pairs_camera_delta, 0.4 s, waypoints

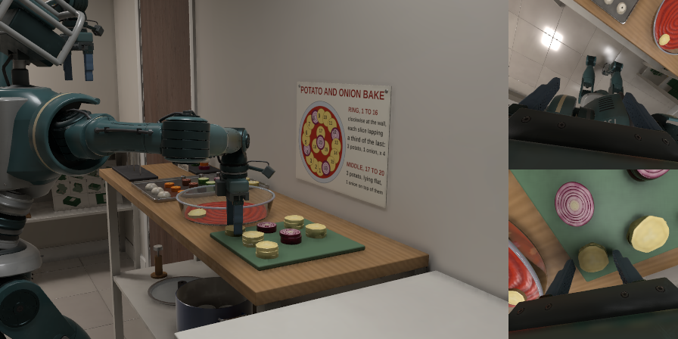R -48 136 1322, 0 98 18, 25 18 -95, 66. L -503 -266 1543, 0 98 19, 71 13 -69, 110. Base. Camera 420, 0 -98 -19

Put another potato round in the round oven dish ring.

R: position x=+0 y=+0 z=+0 rotation rx=+0.0 ry=-0.1 rz=+0.4 grip=-21 | L: position x=+0 y=+0 z=+0 | base forward=+0 left=+0 turn_left=+0.0
